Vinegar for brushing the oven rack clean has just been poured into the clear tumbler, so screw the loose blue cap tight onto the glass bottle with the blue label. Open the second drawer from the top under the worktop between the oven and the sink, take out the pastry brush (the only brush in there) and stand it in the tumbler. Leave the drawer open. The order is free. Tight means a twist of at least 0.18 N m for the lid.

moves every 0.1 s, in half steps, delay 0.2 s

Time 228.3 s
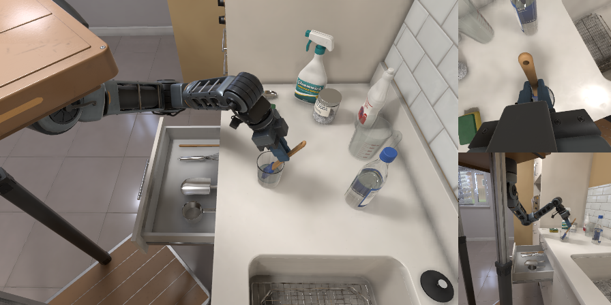C553 R534656358550586486473500404015e446651415

hold
R498496499
hold
hold
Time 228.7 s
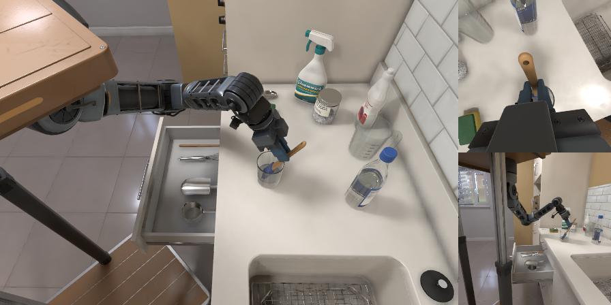C553 R534656357549586486473500404022e445651415

hold
hold
R496494499
R492488499499500497500
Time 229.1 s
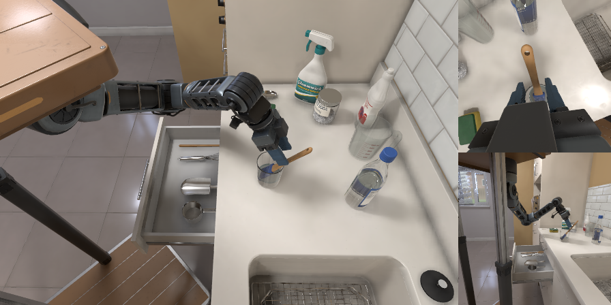C553 R534656358549586486473500404042e445651415

R484480503497500495500
R472470508498500493500
R461456511497500489500
R452444512496500486500e462500519
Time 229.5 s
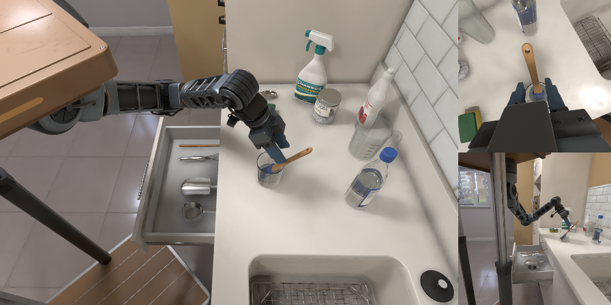C553 R530653358552584485473500404042e443652416

R451442514496500486500
R456448513497500489500
R466460508497500491500
R477474505498500493500
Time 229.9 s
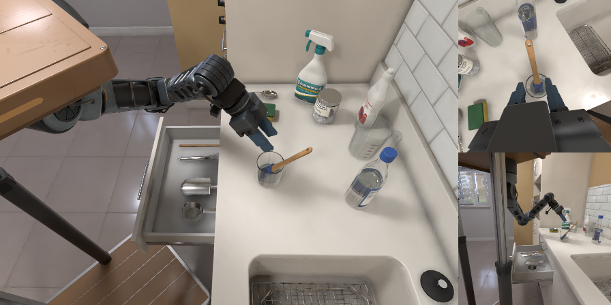C553 R521642361560578483473500404042e435652419

R487484502
hold
hold
hold
